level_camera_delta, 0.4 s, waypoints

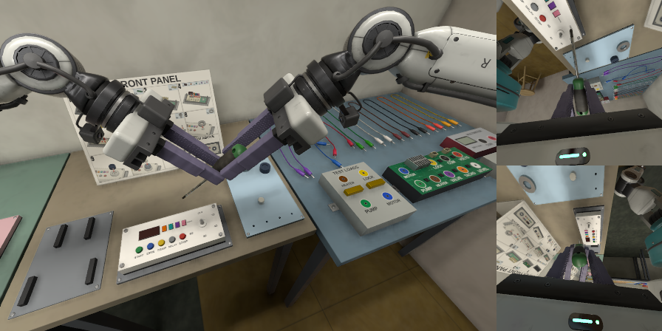R -33 244 257, -71 71 -2, 3 0 -100, 46. L -60 266 257, 70 71 3, -4 0 100, 29. Base. Camera 450, 0 70 71, 100 0 0

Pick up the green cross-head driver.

R498503500500500500460 L500500500500500500471
